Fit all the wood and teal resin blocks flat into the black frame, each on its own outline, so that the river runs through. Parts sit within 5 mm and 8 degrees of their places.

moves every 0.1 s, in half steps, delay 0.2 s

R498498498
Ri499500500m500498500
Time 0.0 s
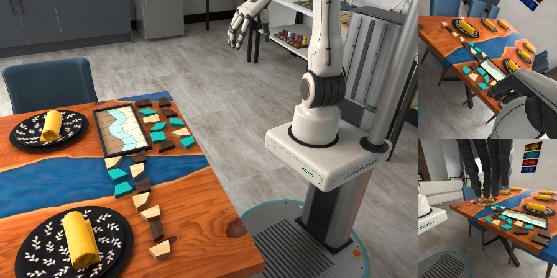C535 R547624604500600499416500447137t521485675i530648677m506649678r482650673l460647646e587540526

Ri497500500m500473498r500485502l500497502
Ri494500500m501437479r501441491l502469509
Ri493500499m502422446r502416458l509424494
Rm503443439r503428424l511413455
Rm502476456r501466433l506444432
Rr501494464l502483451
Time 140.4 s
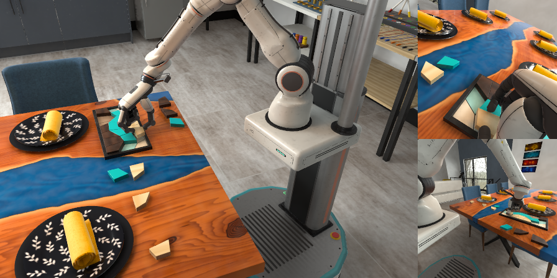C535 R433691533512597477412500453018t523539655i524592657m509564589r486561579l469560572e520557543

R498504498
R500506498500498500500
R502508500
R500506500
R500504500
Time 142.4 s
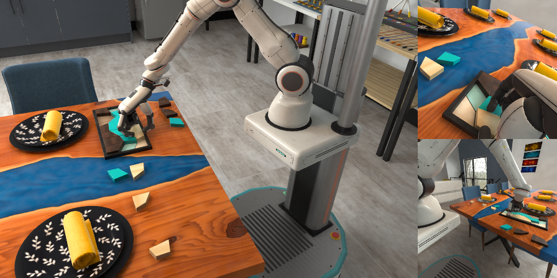C535 R432695533512597477412500452018t523539655i524593657m509564589r486561579l469560572e517560544

Rt500494500i499507500m500499508r500500505l501498505
Rm500499508r500498505l500498504
Rm500500509r500497510l501498508
Rm500500508r500499506l500499505
Rm500499507r500500505l500500504
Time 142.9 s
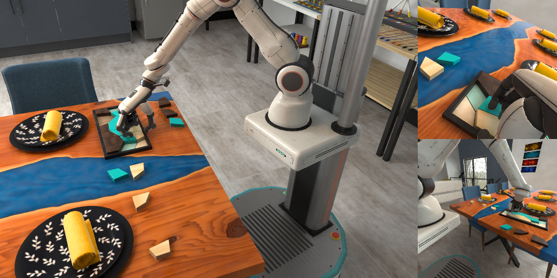C535 R432695533512597477412500452028t523533655i523600657m509562599r486557588l469557579e517560544

R502492500m500499505r500500503l501500502
R502482500r500500503l501500502
R507478504500496500500l501500502
R518480512500488500500r500499502l500499502
R533486526500476500500
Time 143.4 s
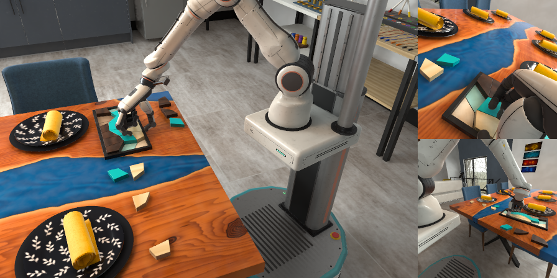C535 R433692534513597477413500450027t523532655i523600657m509561605r486558592l469557583e519558544

R550490540502464500500l501499501
R566496552502452500500
R577500558502444498500
R582502566500440498500
R584504566501438496500
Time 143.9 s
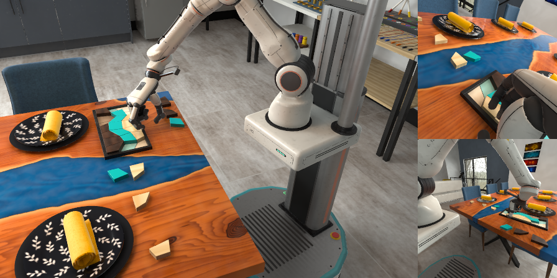C535 R449691547519597486440500420027t523532655i523600657m509561605r486557594l470555584e520559550

R579506561501442496500
R569510550499448496500
R551514538501460494500
R534518524501474494500
R518514512501486496500
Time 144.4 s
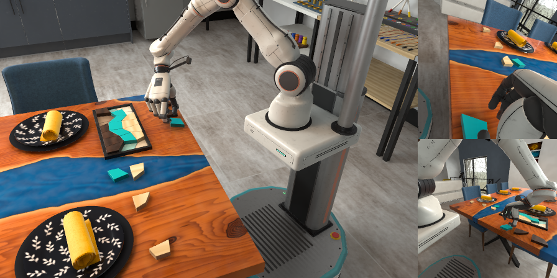C535 R466693561524597495480499402027t523532655i523600657m509561605r486557594l470555584e519564557

hold
hold
hold
R502502498
R503506497
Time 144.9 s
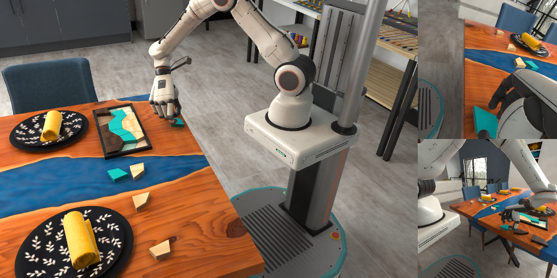C535 R468695563526597496486500401027t523532655i523600657m509561605r486557594l470555584e517566558

R501512496
R500512498
R502508500
hold
hold
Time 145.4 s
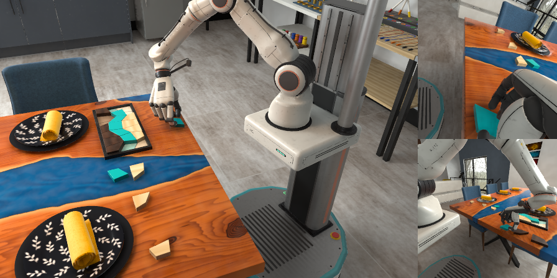C535 R468698563526596496486500401027t523532655i523600657m509561605r486557594l470555584e516568558

hold
Rt501507500i500496500
hold
Ri501494500
Rt500498499i500499499
Rt500501498i501496498m500500499r500500499l500500499
Rt500505497i501494497m500500496r500500496l500501497
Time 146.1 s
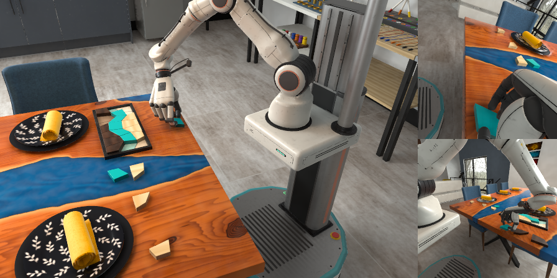C535 R468697563526597496486500401022t524537655i524597657m509561605r486557594l470555584e516567558

Rt500508498i501493498m500500495l501501496
R500498498m500500495r500500496l501501496
R500496498i501492498m500500495r500500496l501501496
R502492498i501492497m500500496r500500496
R502482498m500500496r500501496l500501497
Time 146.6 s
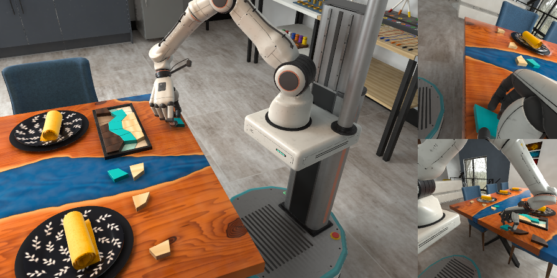C535 R468697563526596496486500401022t524536655i524597657m509562599r486557588l470557579e516567558

R502472498t501508497m500500496r500501496l500501497
R497468495500504502500
R490470490500512500500m500500496r500501496l500501497
R479476477500526500500
R464484461500542502500m500501497r499501497l500501497
